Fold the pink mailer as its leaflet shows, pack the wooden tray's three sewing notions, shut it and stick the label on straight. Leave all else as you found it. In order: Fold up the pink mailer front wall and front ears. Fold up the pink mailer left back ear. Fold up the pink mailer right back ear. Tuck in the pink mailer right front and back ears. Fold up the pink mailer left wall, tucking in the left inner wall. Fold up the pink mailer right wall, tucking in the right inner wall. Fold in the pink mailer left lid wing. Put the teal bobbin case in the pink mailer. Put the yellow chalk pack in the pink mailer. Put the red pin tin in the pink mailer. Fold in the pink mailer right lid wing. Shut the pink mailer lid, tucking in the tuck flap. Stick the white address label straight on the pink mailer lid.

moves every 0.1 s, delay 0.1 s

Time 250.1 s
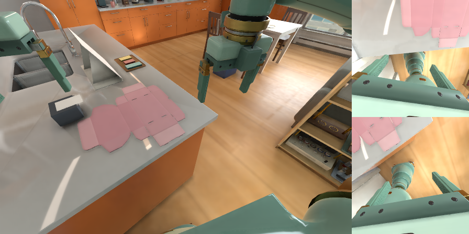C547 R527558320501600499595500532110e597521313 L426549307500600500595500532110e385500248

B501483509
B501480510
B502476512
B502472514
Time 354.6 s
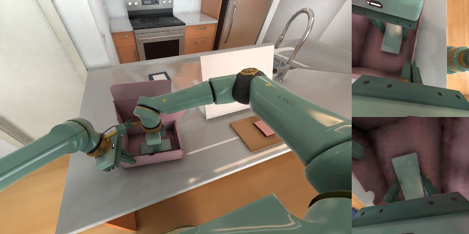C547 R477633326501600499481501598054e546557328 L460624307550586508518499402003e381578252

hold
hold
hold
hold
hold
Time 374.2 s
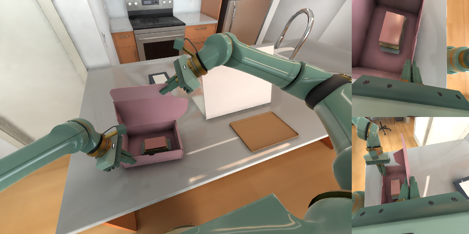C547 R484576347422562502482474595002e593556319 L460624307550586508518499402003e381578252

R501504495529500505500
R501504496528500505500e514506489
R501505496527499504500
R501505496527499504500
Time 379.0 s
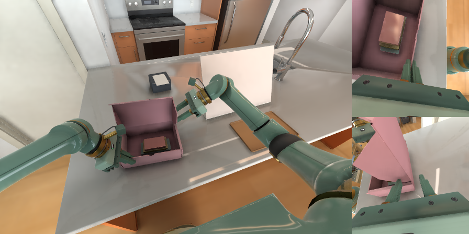C547 R494611351420558483480500598046e581596304 L460624307550586509518499402003e381578251

R483499499
R493499500
hold
R500500500500500500497
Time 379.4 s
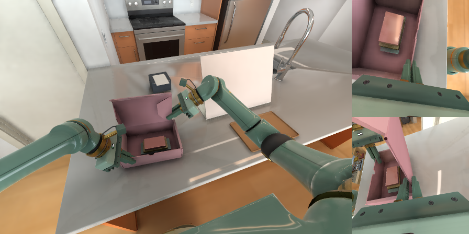C547 R487611350420558483480500598009e576597305 L460624307550586509519499402003e381578251

hold
hold
hold
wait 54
R499500499500501500514
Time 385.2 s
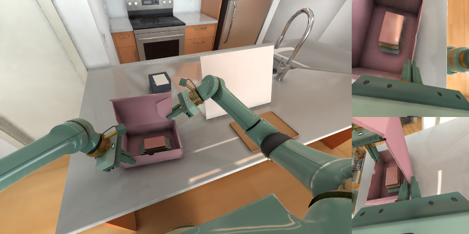C547 R487611350420558483479501598006e576597306 L460624307550586509519499402003e381578251

hold
hold
R500499500
R501499499500500501532
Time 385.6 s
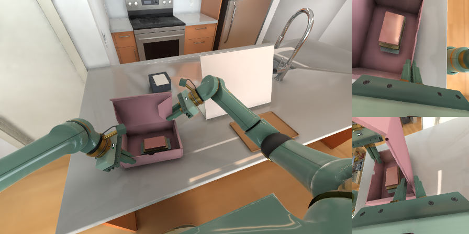C547 R487611350420558483480501598020e576597305 L460624307550586509519499402003e381578251

R505498493
R510497488500500500524 L501499499500501500537
R519494490
R529492495500500500506
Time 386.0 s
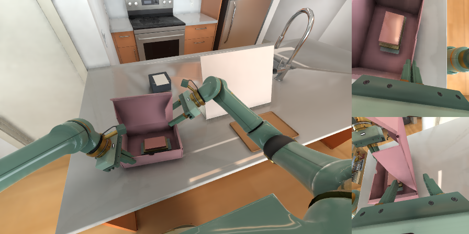C547 R489610347420558483480501598074e579597303 L460624307550586509518499402010e381578251

R538490501
R539490506500500500460 L499497500
R524503517500500500460 L492483499
R504519526499499500460 L485466498
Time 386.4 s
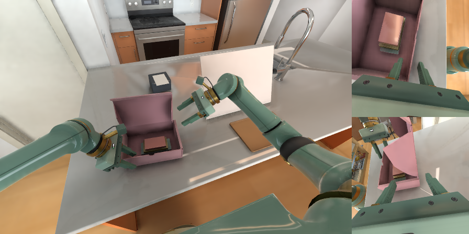C547 R504606348420558484480500598063e589594301 L460623307550586508518499402040e381578252

R489526525499499500461 L487456501500500501503
R482525517 L495451504499499502507
R478522507 L508446508499499504500
R475518500 L516442512499499505503
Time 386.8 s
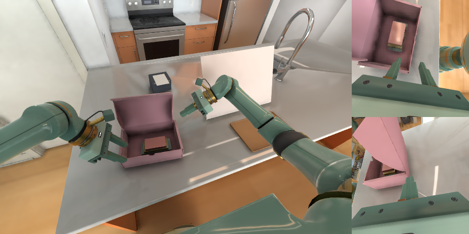C547 R502615357420557482479501598000e583594305 L456606307548587509518500402047e378568253

R474514495 L520442515499499505500
R476509492 L521442517498499506500
R485504493e490508496 L524444519498500507500
R495501497 L527448523499500507510
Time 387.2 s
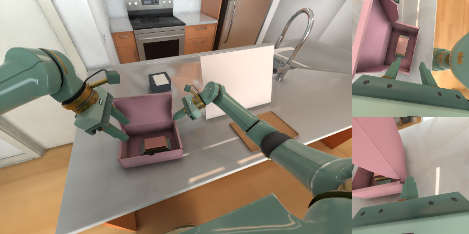C547 R491622356420557482479501598000e576597305 L463582313541591508520499402050e384549267

L530461533499500505500
L530476543500500502506
L529488549
L527496549
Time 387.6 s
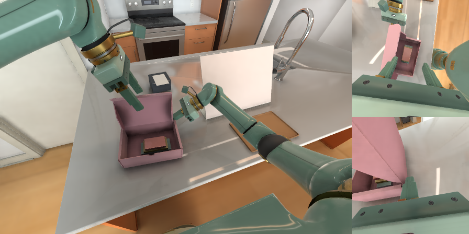C547 R490622355420557483479501598000e574598305 L475565327534594506520499402066e402534281

L525503548
L522507543501500500500
L514507527
hold
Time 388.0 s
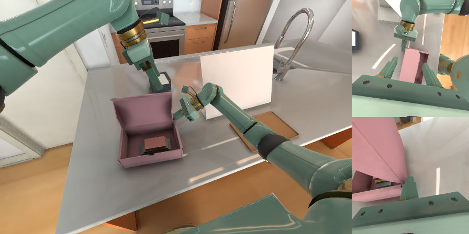C547 R490622355420557483480501598000e574598305 L486565347534594505519498402066e425533289

hold
hold
hold
hold
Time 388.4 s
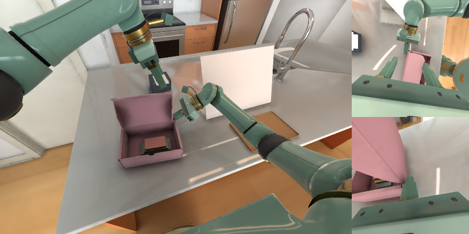C547 R490622355420557483479501598000e574598305 L487566350534594506520499402066e428533290

L500500500
R500500499
hold
hold
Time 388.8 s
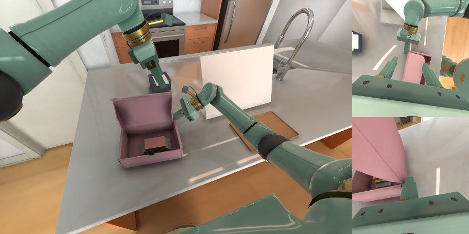C547 R490622355420557483479501598000e574598305 L487566350534594506520500402066e428533290

hold
L499513500
L499527499
R499499500 L500534496
L501533492
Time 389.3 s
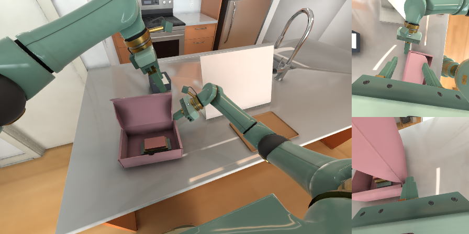C547 R490622355420557483479501598000e574598305 L487572350534594506520500402066e426537290

L501533490
L502531489
L503522482501500501500
R500500500 L505512475503500501474
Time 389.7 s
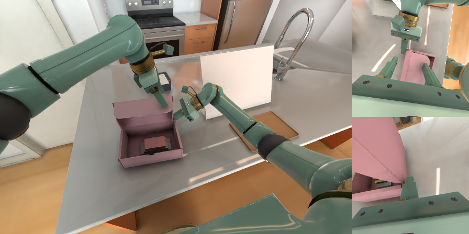C547 R490622355420557483479501598000e574598305 L487585346534594506520499402066e421545289

L505512473510500503500
L505513475516500504476
L504519479519500505500
L503519482520500504500
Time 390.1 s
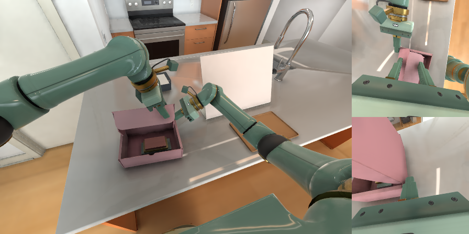C547 R490622355420557483479501598000e574598306 L490590335531593518520512403041e412549287

L503518485520500504500
L503516487520500504500
L503516488519500504500
L503517489519500505500
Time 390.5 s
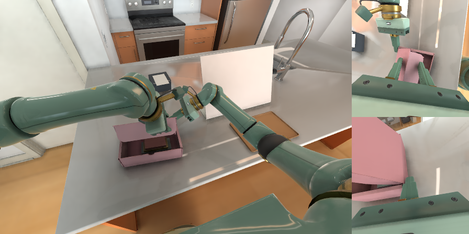C547 R490622355420557483480501598000e574598305 L491596327527586544518540410041e407553284

L503520489520499505500
L503522489518500503497
L503523489506500501496
L503523489495500499500
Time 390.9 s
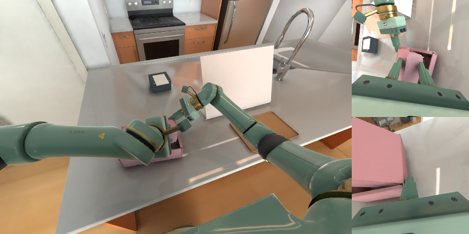C547 R490622355420557483480501598000e574598305 L492604322522573565515563424040e408562282

L502515494494500499500
L500506499497500499500
L500501501
L500500501
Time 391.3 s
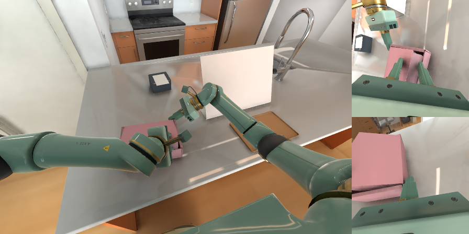C547 R490622355420557483479501598000e574598305 L493610319523575561516559421039e408565281

hold
L500500500
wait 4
L501505494496500499526
L502511489491501499500
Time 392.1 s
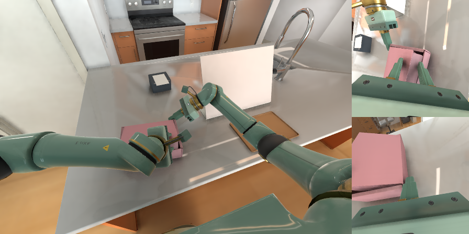C547 R490622355420557483479501598000e574598305 L493611319523576561516559421039e408565281

L502516490490501499500
L501518493491500498500
L501520495492500498500
L500519497493500499500
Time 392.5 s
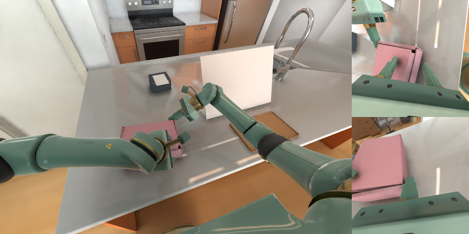C547 R490622355420557483479501598000e574598305 L494617315525583550517547413065e408567281

L500512498
L500504499
hold
hold
R502489508501500499500 L496490501497500499497
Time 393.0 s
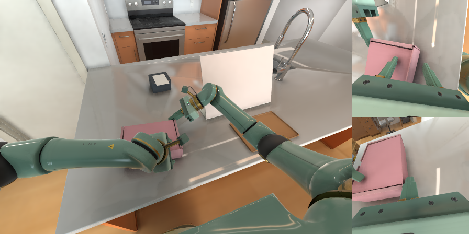C547 R490622355420557483479501598000e574598305 L494621315526585547517544412066e408569280

R504477518504501497500 L489478504494500497500
R502468526512504492500 L476473511489501495488
R499465530521506486512 L464475515485501494480
R495470535526507483500 L458475518483501492500
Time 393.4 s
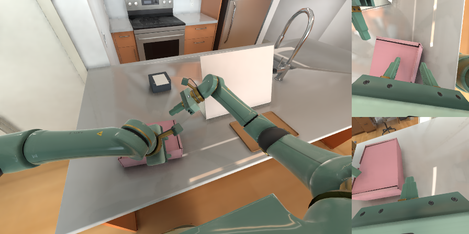C547 R490614362423563489482494598000e574593309 L488614317529587539518535408053e402563279

R493478540528507482515 L457476517483501491493
R492485543528507481500 L455484513485501493500
R492488544529508481506e483476518 L452493507489501496494
R490493548528508482500e482473518 L450501502491501498500
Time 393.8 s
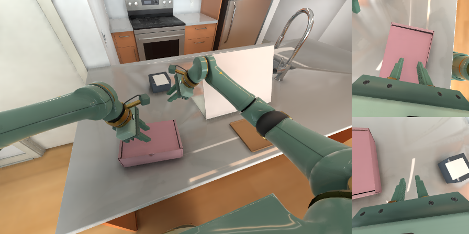C547 R488604378442578524485461591026e570583318 L470605324539590518520510403036e390556272

R489498552526507483503e476471517 L453504500493500498500
R489504557525507483500e466473515 L469504500496500499500
R490505554523506485500e461477511
R494503535515504491500e473486505
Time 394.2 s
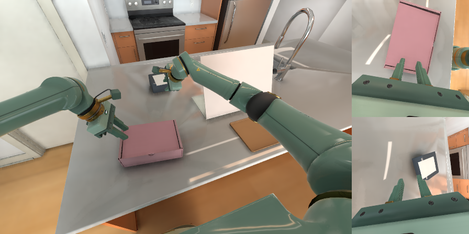C547 R483603400466574559480434572035e560571325 L452606325542590509519500402030e383556265

hold
hold
R501500499
R500503502501500500500 L500500499
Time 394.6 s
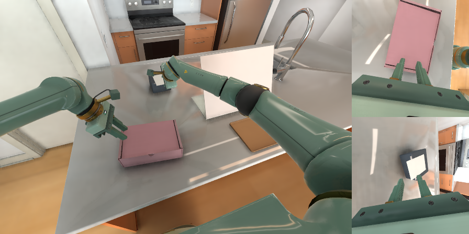C547 R482604409474568569477426564035e553567326 L452606325542591508519500402030e383556265

R497514511507500502500e496505498
R494526520513500504500e489501499
R492527525515500505500e480496500
R491519525513500505500e471493499
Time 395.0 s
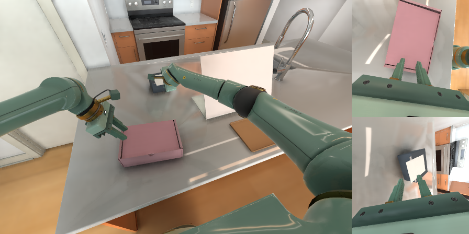C547 R480610414473560575479420556035e550568326 L452606325542591508519500402030e382556265

R493510520507500503500e469496497
R495503515503500502500e471500494
R498500508
R499500502500500500465
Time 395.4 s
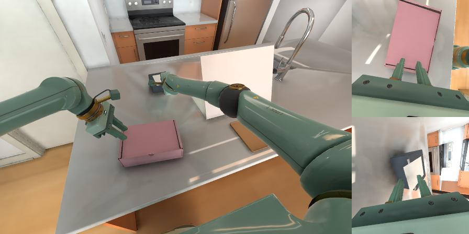C547 R477616423470549582483413546035e538567324 L452606325542591508519500402030e383556265

R500500500
hold
hold
R501504498
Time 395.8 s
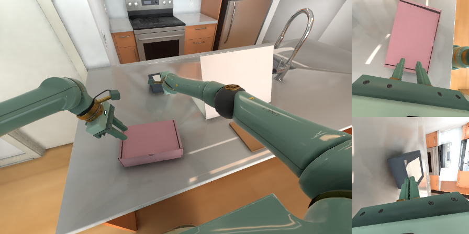C547 R477615424470548582483412545001e536567324 L452606325542591508519500402030e383556265

R501497498
R501487497497500499500
R500475493496498499500
R500466487497496499500
